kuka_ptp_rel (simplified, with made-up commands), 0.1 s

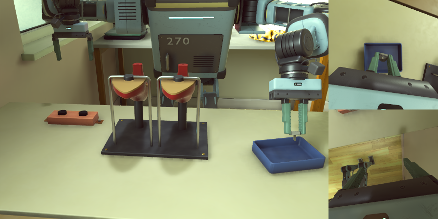R joints -52 81 101 136 101 -102 38, 310 -425 160, 0 0 -100, 0 -100 0, 110. L joints 122 37 -94 79 -110 65 -133, 711 247 85, 48 -1 -88, 0 -100 1, 24. Torso joints 322. Base. Camera 1387 -18 436, -91 -7 -41, -7 100 -1

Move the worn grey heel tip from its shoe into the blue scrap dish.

L: PTP_REL {A1 -0.22, A2 0.18, A3 -0.16, A4 0.69, A5 -0.63, A6 -0.29, A7 0.74}
L: GRIP(0.5)
